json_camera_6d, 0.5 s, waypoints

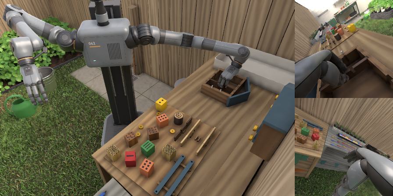R -484 -25 974, 6 73 68, 37 62 -69, 96, tips 17 -13 122, 29 106 123, 6 107 125, -18 107 121. L 475 -86 1342, -6 70 71, 70 -47 53, 1, tips 16 -37 123, 24 -55 124, 6 -54 124, -14 -43 56. Base. Camera 946, -5 -73 -68
{"right": {"position": [-0.484, -0.025, 0.974], "rotation": [0.928, -0.291, 0.232, 0.367, 0.619, -0.694], "gripper": 0.096, "thumb": [0.017, -0.013, 0.122], "index": [0.029, 0.106, 0.123], "middle": [0.006, 0.107, 0.125], "ring": [-0.018, 0.107, 0.121]}, "left": {"position": [0.475, -0.086, 1.342], "rotation": [-0.707, -0.532, 0.466, 0.705, -0.470, 0.532], "gripper": 0.001, "thumb": [0.016, -0.037, 0.123], "index": [0.024, -0.055, 0.124], "middle": [0.006, -0.054, 0.124], "ring": [-0.014, -0.043, 0.056]}, "base": [0.000, 0.000, 0.000]}

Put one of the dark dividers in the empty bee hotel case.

{"right": {"position": [-0.484, -0.025, 0.974], "rotation": [0.928, -0.291, 0.232, 0.367, 0.619, -0.694], "gripper": 0.096, "thumb": [0.017, -0.013, 0.122], "index": [0.029, 0.106, 0.124], "middle": [0.006, 0.107, 0.125], "ring": [-0.018, 0.107, 0.121]}, "left": {"position": [0.476, -0.083, 1.345], "rotation": [-0.705, -0.538, 0.463, 0.706, -0.471, 0.528], "gripper": 0.000, "thumb": [0.022, -0.072, 0.104], "index": [0.023, -0.037, 0.115], "middle": [0.006, -0.036, 0.114], "ring": [-0.013, -0.043, 0.056]}, "base": [0.000, 0.000, 0.000]}
